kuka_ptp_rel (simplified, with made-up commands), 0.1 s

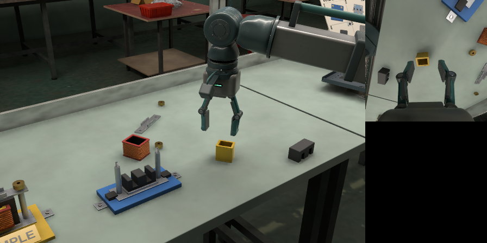R joints 20 98 116 127 0 -98 92, 704 -238 892, 0 0 -100, 93 -37 0, 57. Torso joints 528. Base. Camera 789 571 1303, 0 -90 -44, -100 0 0

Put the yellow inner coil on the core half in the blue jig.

PTP_REL {A1 0.10, A2 -0.27, A3 -0.7, A4 -0.7, A5 0.01, A6 0.28, A7 -0.10}
